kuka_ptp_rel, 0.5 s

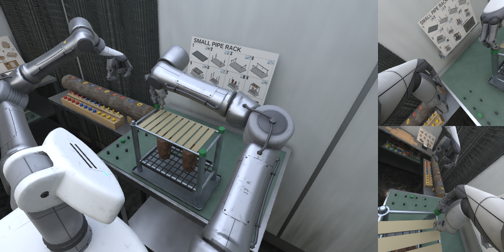R joints 112 27 -67 92 93 -66 35, 569 208 306, 1 1 -100, 51 86 1, 30, tips 15 27 135, 25 73 135, 7 73 135, -11 44 71. L joints 74 92 -37 104 99 -83 20, 594 439 338, 0 0 -100, -96 28 -1, 20, tips 16 -25 122, 17 -76 124, 7 -47 80, -11 -43 71. Torso joints 661. Base. Camera -1 -262 745, 69 40 -60, 52 -85 4

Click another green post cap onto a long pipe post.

R: PTP_REL {A1 -1.58, A2 -0.40, A3 -0.97, A4 0.88, A5 -1.78, A6 1.13, A7 0.67}
R: GRIP(31.0)
R: SET_index({index_x 0.8, index_y 1.0, index_z 0.9})
L: PTP_REL {A1 0.05, A2 -0.47, A3 -0.20, A4 -0.68, A5 -0.22, A6 -0.10, A7 -0.34}
